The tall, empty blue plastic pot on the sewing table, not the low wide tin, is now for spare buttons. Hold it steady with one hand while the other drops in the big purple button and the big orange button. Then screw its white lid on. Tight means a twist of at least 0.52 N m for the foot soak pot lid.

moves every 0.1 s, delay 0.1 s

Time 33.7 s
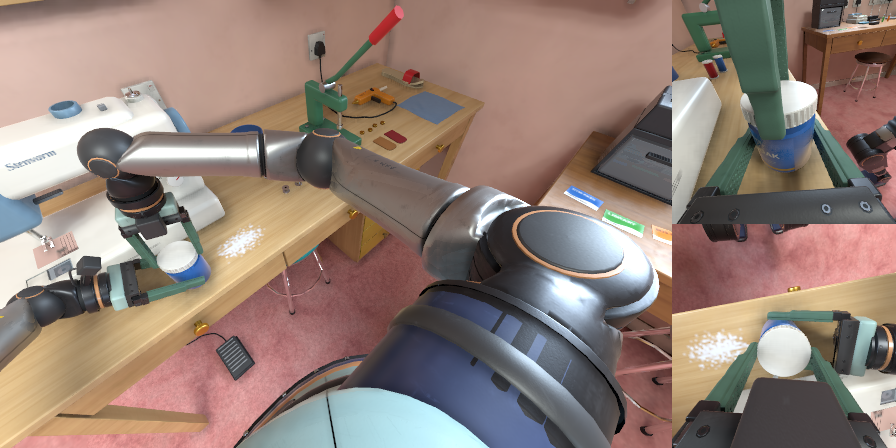C551 R418614318491599494412490454068e494563330 L424627321578536551555500416068e393575227

R501504500504500493500
R500504501503500495500
R500503500502500498500
hold
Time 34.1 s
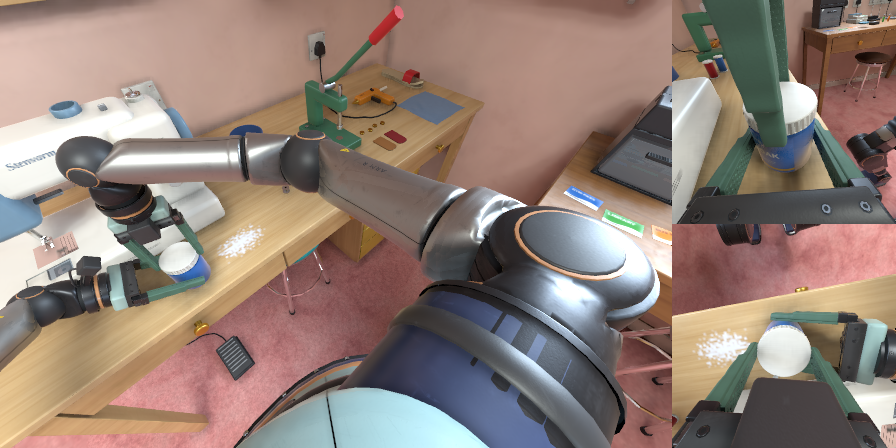C551 R418616318500600499412500453068e489561326 L424627321578536551555500416068e393575227

hold
R500503501500502499500
R500503501500513499500
R500503500501527499500
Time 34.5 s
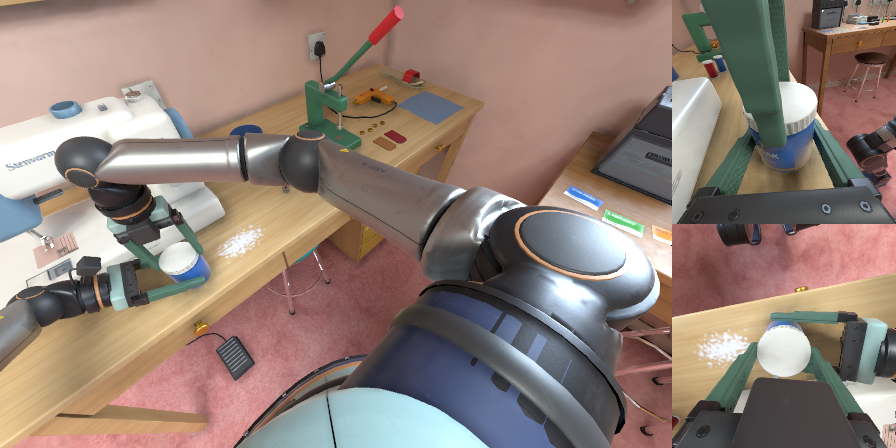C551 R418616318500600499411500454068e489561326 L424627321578536551555500416068e393575227

R500503500501537499500
R501502500501544499500
R501502501501547499500
R500502501501547499500
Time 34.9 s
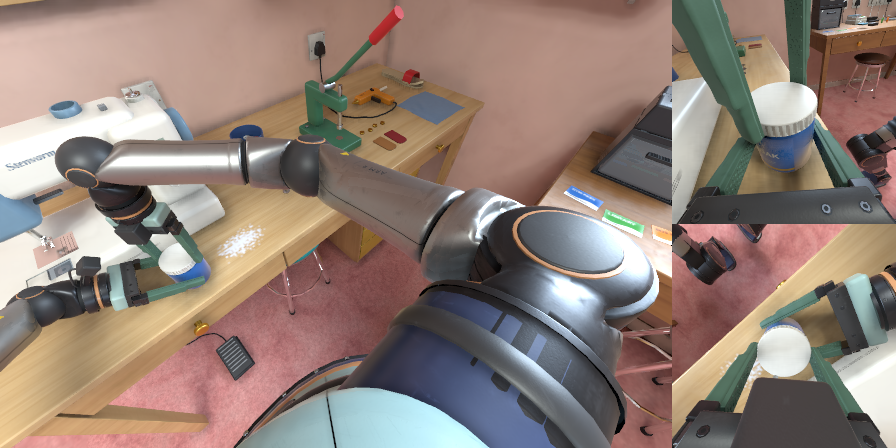C551 R418616318500600499401500512068e489563326 L424627321578536551555500416068e393575227

R500503500501547499500
R500503500501547499500
R500502500501548499500
R500502500501547498500
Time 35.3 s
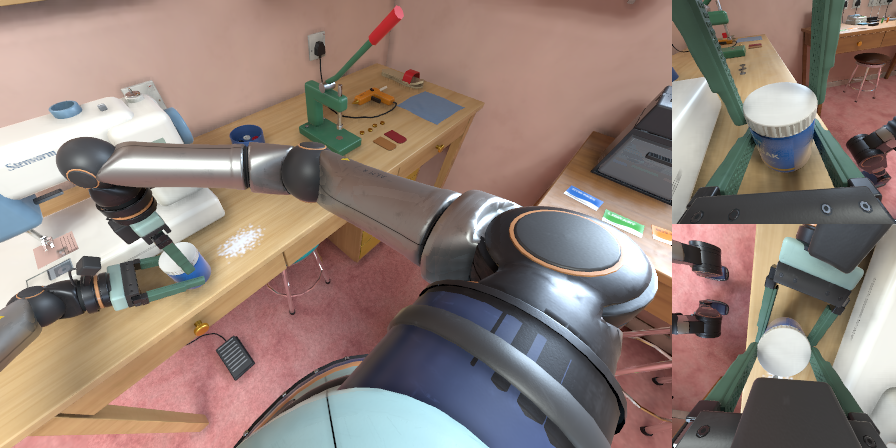C551 R418616318499600500432500573068e489565325 L424627321578536551555499416068e393575227

R500503500501547498500
R501503500501547499500
R501502501500547499500
R500502501500547499500
